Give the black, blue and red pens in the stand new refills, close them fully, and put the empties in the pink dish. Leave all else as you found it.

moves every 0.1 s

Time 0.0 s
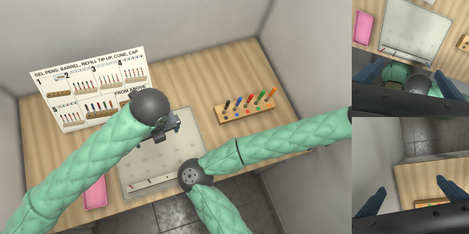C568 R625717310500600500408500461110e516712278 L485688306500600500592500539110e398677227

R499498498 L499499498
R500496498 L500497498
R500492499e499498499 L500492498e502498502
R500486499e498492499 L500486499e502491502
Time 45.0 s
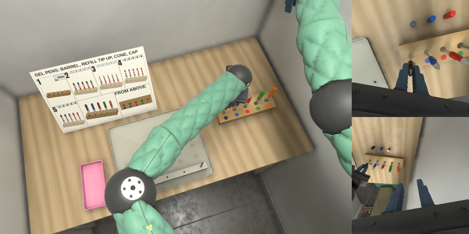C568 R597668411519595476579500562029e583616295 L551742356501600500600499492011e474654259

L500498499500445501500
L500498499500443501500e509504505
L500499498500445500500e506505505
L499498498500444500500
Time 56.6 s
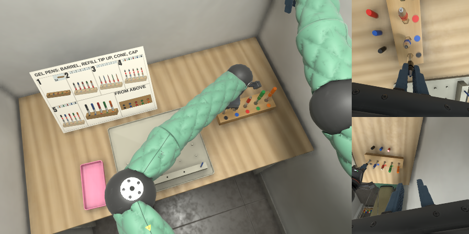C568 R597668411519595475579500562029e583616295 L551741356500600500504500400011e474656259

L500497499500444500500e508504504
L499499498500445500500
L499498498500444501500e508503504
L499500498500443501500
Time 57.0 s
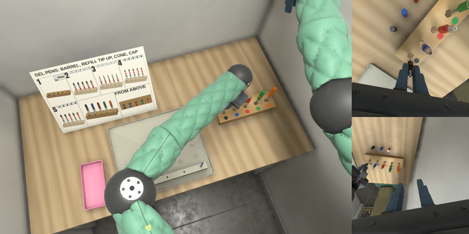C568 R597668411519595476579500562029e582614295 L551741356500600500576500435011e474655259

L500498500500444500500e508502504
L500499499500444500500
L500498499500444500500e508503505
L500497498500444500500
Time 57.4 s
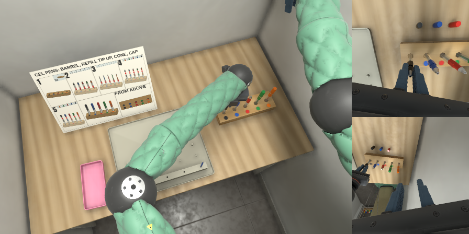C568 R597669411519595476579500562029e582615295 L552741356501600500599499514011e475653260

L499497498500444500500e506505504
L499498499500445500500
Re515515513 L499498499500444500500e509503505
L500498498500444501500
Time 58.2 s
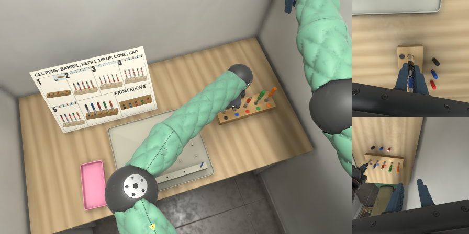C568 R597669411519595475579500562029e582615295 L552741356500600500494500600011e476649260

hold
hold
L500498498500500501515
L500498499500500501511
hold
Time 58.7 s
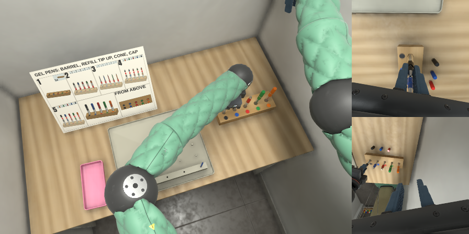C568 R597668411519595476579500562029e582615295 L552741356500600500493500600021e476649260

hold
L499499498
L499499498500516500500
L500498498500539500500e505512503
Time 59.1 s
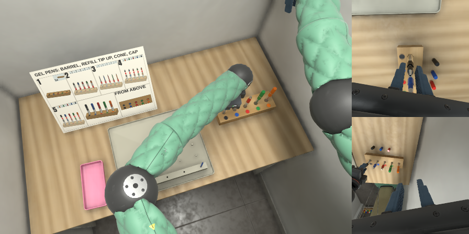C568 R597668411519595476579500562029e582615295 L551741356500600500503500600022e475650260

L500498499500552500500
L500498499500555500500e505511502
L500499498500555500500
L500498499500555500500e505513503
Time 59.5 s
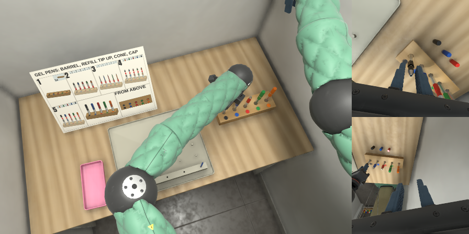C568 R597669411519595475579500562029e582615295 L552741356500600500574500568022e475651260

L500498499500556500500
L500499498500557500500e506510504
L500499498500556500500
L500497499500555500500e506511503
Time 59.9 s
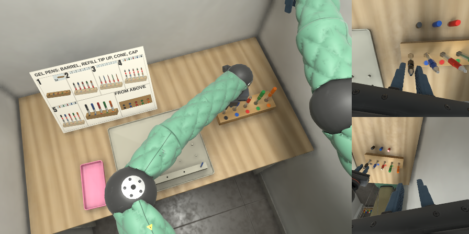C568 R597668411519595476579500562029e582615295 L552741356500600500600500490022e475653259

L499498499500555500500
L499498499500556500500e506510503
L500499498500555500500
L500498499500556500500e506511503
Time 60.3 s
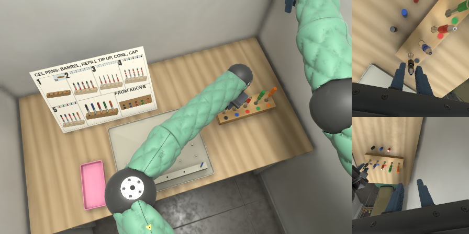C568 R597668411519595476579500562029e582615295 L551741356500600500561500420022e474654259

Re515515513 L500499499500556500500e506510503
L500498499500556500500
L499497499500556500500e506509503
Re515516513 L500500497500557500500
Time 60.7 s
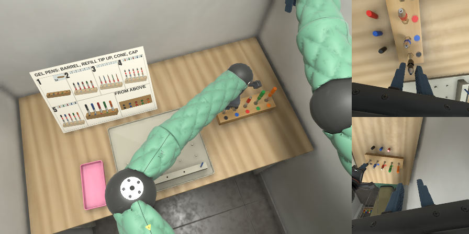C568 R597668411519595476579500562029e582615295 L551741356500600499481499402022e474656259

L500498499501555500500
L500496499501556500500
L500501497500556500500e506512503
L499498499500557500500
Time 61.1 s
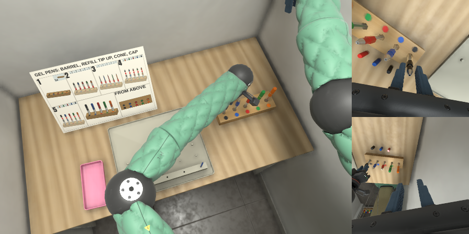C568 R597668411519595476579500562029e582615295 L552741356500600500415500447022e474657259

L499498500500557500500e506507502
Re515517514 L500499498500555500478
L500497499500539500500
L500499498500517500500
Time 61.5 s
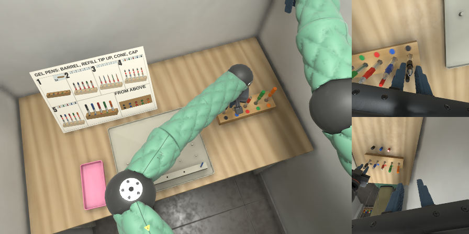C568 R597669411519595475579500562029e582615295 L551741356500600500402500519011e474658259

hold
hold
L500498499500484500500e507504503
L500498499500461500500
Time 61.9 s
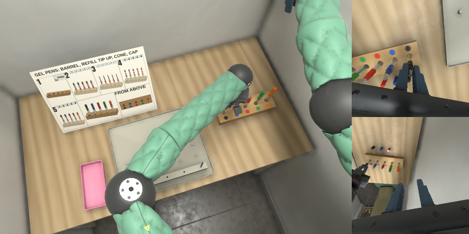C568 R597668411519595476579500562029e582615295 L552741356500600500401500513011e474657259

L499498499501448500500e507504504
L499498499501444500500
L499498499500444500500e507505504
Re516517514 L500499498500445500500
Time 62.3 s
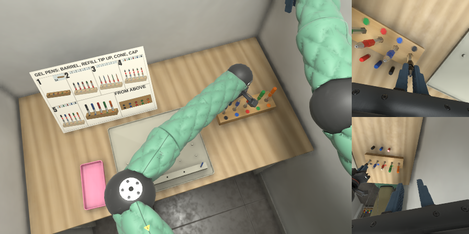C568 R597668411519595476579500562029e582615295 L551741356500600500422500437011e474656259

L500498499500445501500
L500497499500443500500
L500500498500445500500
L499498499500443500500e507507504
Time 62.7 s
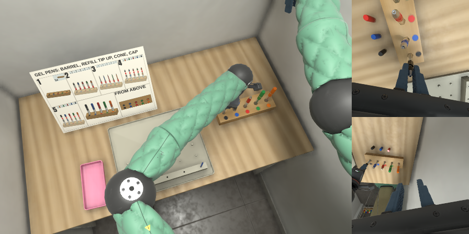C568 R597668411519595476579500562029e582615295 L552741356500600500493500400011e474656259

Re515516513 L499498499500444500500
L500498498500444500500
L500496499500443500500
L500499498500443500500e507505504
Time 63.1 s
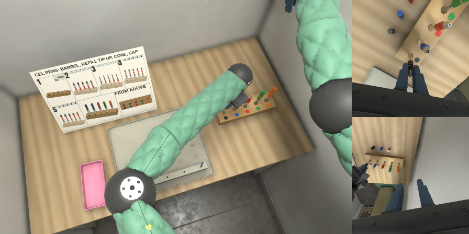C568 R597668411519595476579500562029e582615295 L552740356500600500570499428011e474654259

L500498499500445500500
L500498499500444500500
L500498499500444500500e507504504
L499498498500445500500
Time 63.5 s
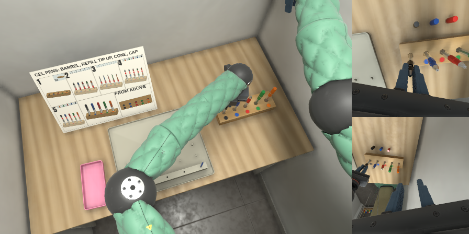C568 R597668411519595475579500562029e582615295 L552741356500600499600500504011e474653259

L499497499500445500500e506502505
L500498498500444500500
L500498499500445501500e508504504
L500499498500444501500
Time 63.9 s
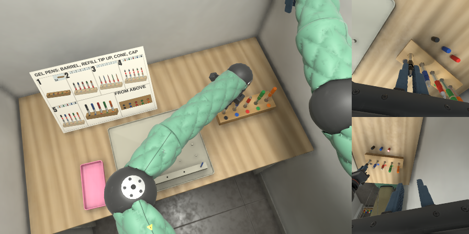C568 R597668411519595476579500562029e582615295 L552740356500600500566500575011e475651260

L500498498500443500500e508503504
L500499498500445500500
L499493499501461500500e507500504
L499488499501483500500
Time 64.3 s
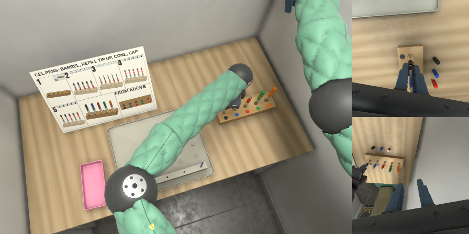C568 R597668411519595476579500562029e582615295 L551740356500600500497500600011e475649260

L500485499
L500486498
L500489499
hold
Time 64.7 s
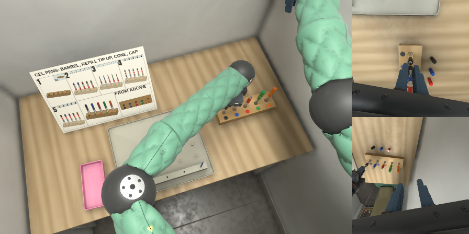C568 R597668411519595476579500562029e582615295 L551735356500600500493500600011e475646259

hold
hold
hold
L500490498
L500482496
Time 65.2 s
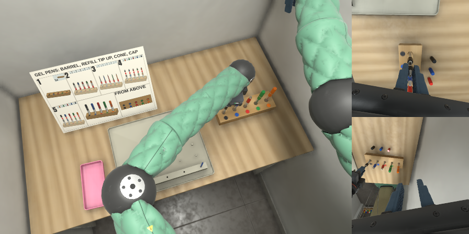C568 R597668411519595476579500562029e582615295 L552734356500600500493500600011e475645259

L502479490500502500500
L504483482500504500500
L507492471500506500500e493498496
L509503462499508500500e490501494
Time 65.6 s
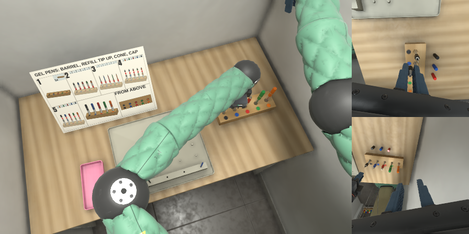C568 R597668411519595476579500562029e582615295 L553728349500600501499499600011e471640257

L510519461499510500500e491513496
L508532466499510500500e493524498
L507547473500510500500e498530501
L504553481500510500500e502534503
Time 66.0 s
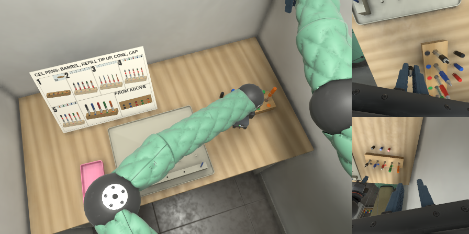C568 R597668411519595476579500562029e582615295 L557741335500600500513500599011e467645255

L503554486500508500500e505537505
Re514514513 L501548492500506500500e506535504
L500538495e506530503
L500529497500502500500e508525504
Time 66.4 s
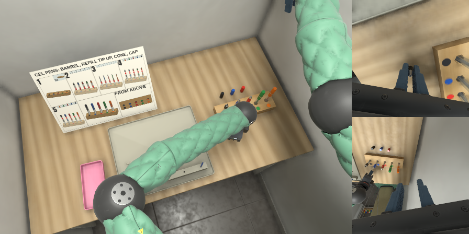C568 R597668411519595476579500562029e582615295 L557762331500600500522500597011e468657256

L500520498
L500511499
L500504499
hold
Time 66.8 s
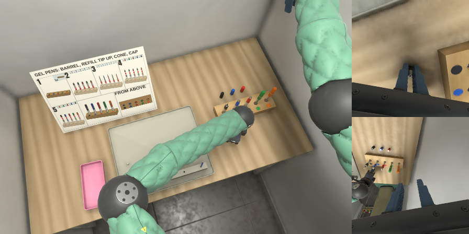C568 R597668411519595476579500562029e582615295 L557769331500600500523500597011e469661256

hold
hold
L500498499501500500515
hold
hold
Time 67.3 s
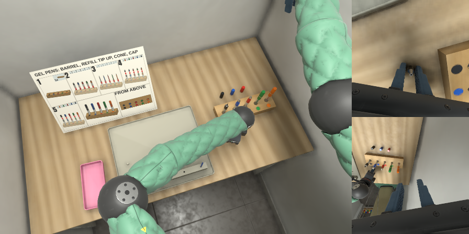C568 R597668411519595476579500562029e582615295 L557768331500600500523500597026e469661256

hold
L499494499
L499486499
L500476499
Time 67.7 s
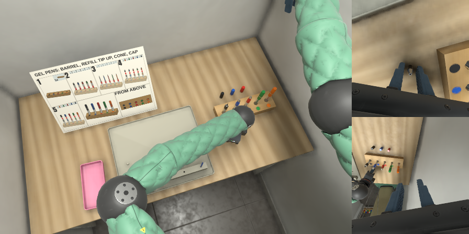C568 R597668411519595476579500562029e582615295 L557766331500600500523500597026e468660256

L501469499e501489501
L501465501500504500494e501486501
L501464504500511500500e503489502
L501464508499518500500e505492503
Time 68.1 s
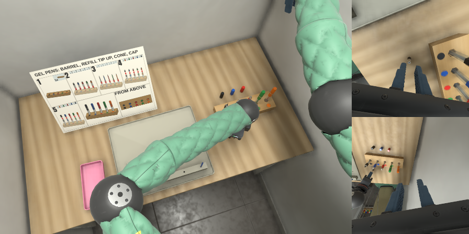C568 R597669411519595476579500562029e582616295 L557753332500600501530499595020e467652255

L500458513499523500500e507488504
L500459516500526500500e506490503
L498463518500528500500e509494505
L495466522500530500500e510498506
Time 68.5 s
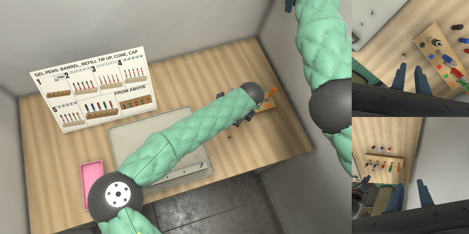C568 R597668411519595476579500562029e582615295 L557736339500600500563500577020e468644256

L493474524500530500500e512501507
L491480526500529500500
L489489526500527500500
L489494523500522500500
